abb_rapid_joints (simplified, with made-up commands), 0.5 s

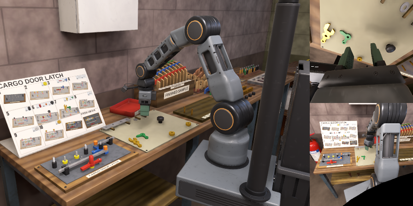R joints 19 22 109 1 49 -42, 467 -138 102, 0 1 -100, 39 -92 -1, 47. Torso joints 510. Base. Camera -83 941 562, 40 -86 -33, -90 -43 3
MoveAbsJ [18.9,22.4,108.7,0.6,49.0,-42.2], v10, fine, tool0;
g_MoveTo 46.9;
Set_torso [509.9];
Set_base [0.0,0.0,0.0];

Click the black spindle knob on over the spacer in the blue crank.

MoveAbsJ [31.0,27.3,102.8,0.0,50.0,-36.4], v200, fine, tool0;
